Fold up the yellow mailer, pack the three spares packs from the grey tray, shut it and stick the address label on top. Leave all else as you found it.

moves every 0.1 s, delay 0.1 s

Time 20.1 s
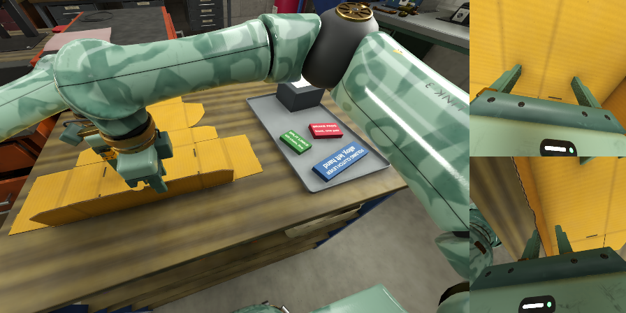C550 R462580301498600505473495596030e533521314 L427593327500600500527500404100e390544266 E484550

R494503518515500504500
R494506519516500505500
R495509518517500505500
R495510516516500504500
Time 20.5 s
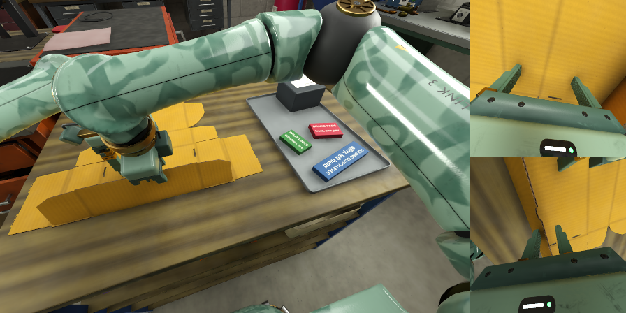C550 R460581307493597524473475593030e533520314 L427593327500600500527500404100e390544266 E484550

R496510513513500503500
R497506508508500502500
hold
hold
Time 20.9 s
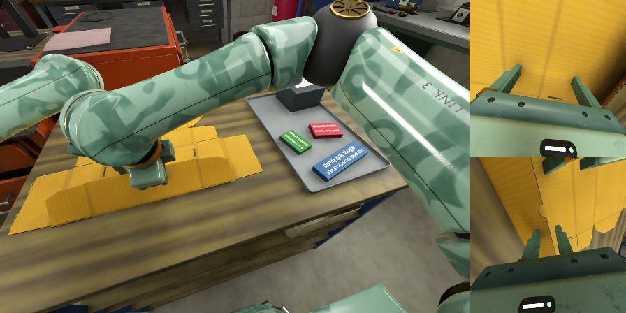C550 R459583312488590541475457587030e532520314 L427593327500600500527500404100e390544266 E484550

hold
hold
hold
hold
